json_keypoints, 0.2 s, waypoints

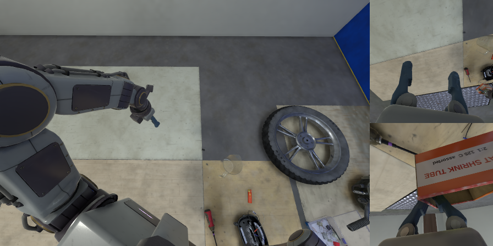R -19 -360 162, -55 6 -83, -4 -100 -5, 0. L 324 268 503, 0 0 -100, 0 -100 0, 72. Base. Camera 209 28 1027, 31 18 -93, 50 -86 0
{"right": {"points": [46.7, -367.7, 261.7, -18.7, -350.3, 162.0, -19.5, -370.7, 161.1]}, "left": {"points": [324.4, 268.1, 622.9, 324.4, 222.1, 502.9, 324.4, 314.1, 502.9]}, "base": [0.0, 0.0, 0.000]}

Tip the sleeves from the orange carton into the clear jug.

{"right": {"points": [104.3, -356.2, 294.2, 48.2, -323.8, 192.7, 44.6, -343.8, 190.4]}, "left": {"points": [323.9, 268.6, 623.7, 323.9, 222.7, 503.7, 323.9, 314.7, 503.7]}, "base": [0.2, -0.1, 0.000]}
